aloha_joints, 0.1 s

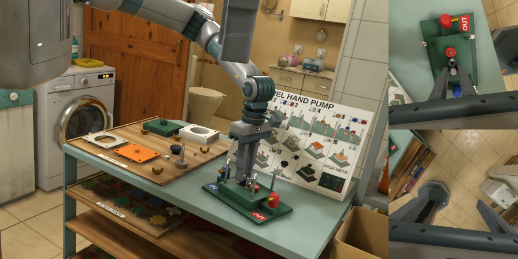R joints 125 58 -98 126 -62 97 -112, 435 -290 497, 0 0 -100, 0 -100 0, 128. L joints 74 50 -103 101 -106 67 8, 561 307 70, 0 0 -100, -74 -67 0, 26. Torso joints 904. Camera 411 -687 530, -1 95 -32, 99 5 11
[1.289, 0.866, -1.801, 1.765, -1.859, 1.173, 0.147, 0.20, 2.183, 1.019, -1.709, 2.200, -1.088, 1.692, -1.953, 1.00, 0.904]

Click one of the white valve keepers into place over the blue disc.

[1.290, 0.865, -1.801, 1.764, -1.856, 1.176, 0.145, 0.20, 2.181, 1.019, -1.710, 2.199, -1.089, 1.692, -1.954, 1.00, 0.904]
